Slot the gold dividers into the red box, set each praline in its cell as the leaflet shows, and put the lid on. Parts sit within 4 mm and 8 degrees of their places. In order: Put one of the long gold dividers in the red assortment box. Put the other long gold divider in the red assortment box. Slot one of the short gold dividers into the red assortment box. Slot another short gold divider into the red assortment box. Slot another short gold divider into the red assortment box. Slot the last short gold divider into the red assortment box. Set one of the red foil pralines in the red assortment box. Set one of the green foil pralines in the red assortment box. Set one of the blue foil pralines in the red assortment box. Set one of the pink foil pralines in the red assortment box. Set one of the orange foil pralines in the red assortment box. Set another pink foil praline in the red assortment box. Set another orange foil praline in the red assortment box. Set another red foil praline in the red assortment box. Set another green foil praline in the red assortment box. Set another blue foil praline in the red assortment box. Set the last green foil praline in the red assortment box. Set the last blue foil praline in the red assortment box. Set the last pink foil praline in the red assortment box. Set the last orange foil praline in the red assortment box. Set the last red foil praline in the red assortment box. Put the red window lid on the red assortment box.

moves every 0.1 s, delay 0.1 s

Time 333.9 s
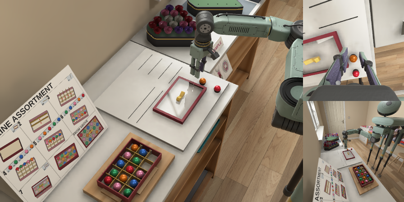C549 R549777542500600500573500569032e639723529

hold
hold
R505501495500501500506
R510502489500503500500
R512507487500504500500
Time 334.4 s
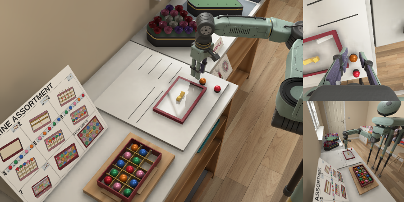C549 R551778540500600500573500568036e640723529

R511511488500504500500
R507512492
R502509497
R500505500
hold
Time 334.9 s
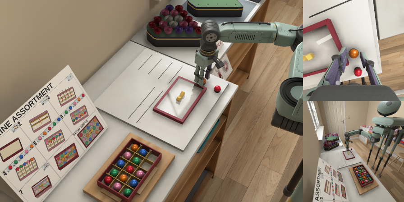C549 R554783536500600500576500565038e645726528

hold
R500502501500500500486
hold
hold
hold
hold
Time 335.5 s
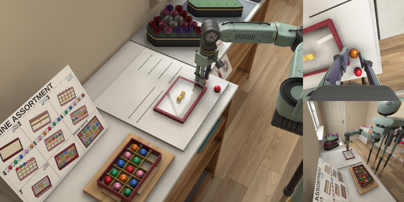C549 R554783536499600499576501565028e645726528

R500502500501500499497
R500499500
R501493501e501492499
R500484499500500500500e499489499
R498477496e498487499
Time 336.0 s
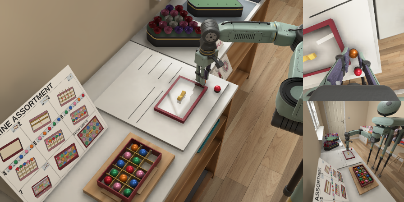C549 R555782536500600500576500565023e645725528

R494476492
R494484490
R496493493
R499499498
hold
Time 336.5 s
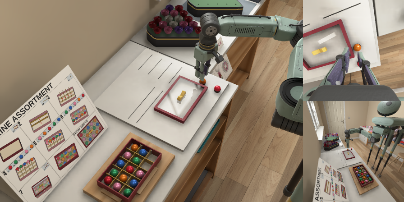C549 R553773532500600500576500565023e643720528

R500500500500500500509
R500499500
R500498500
R501496501
R502495502500501500500
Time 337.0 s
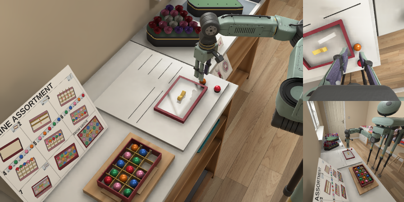C549 R552772532500600500576500565032e642719528

R503497503500506500500
R503499504500511500500
R503499504500515500500
R502499503500517500500
R502500502500518500500e502494498
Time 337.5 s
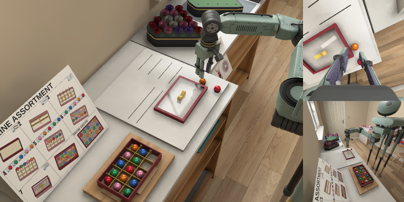C549 R554771534500600500587500550032e644718527

R502500502500518500500
R502500502500518500500
R502500503500518500500
R502500503500519500500
R502500502500518500500
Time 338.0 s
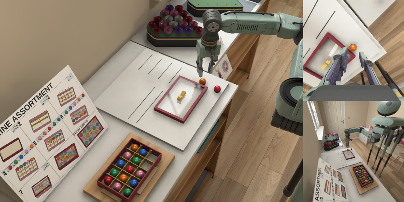C549 R555770535500600500598500518032e645716526

R503500502500518500500e502495498
R503500503500518500500
R502500503500518500500
R501500502500518500500e501494498
R502500502500517500500
